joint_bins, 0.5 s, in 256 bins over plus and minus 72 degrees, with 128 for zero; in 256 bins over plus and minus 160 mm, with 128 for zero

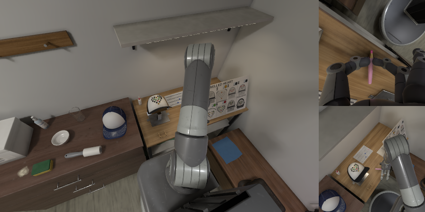R joints 29 52 -18 118 40 25 148, 366 -294 796, -3 7 -100, -51 86 8, 4, tips 0 -17 158, 30 114 165, 0 11 160, -30 113 166. Torso joints 847. Camera 9 128 1708, 56 -23 -80, -38 -93 0

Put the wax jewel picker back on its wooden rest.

134 110 153 152 128 101 94 0 128 131 127 128 122 132 128 125 126 128 122 132 128
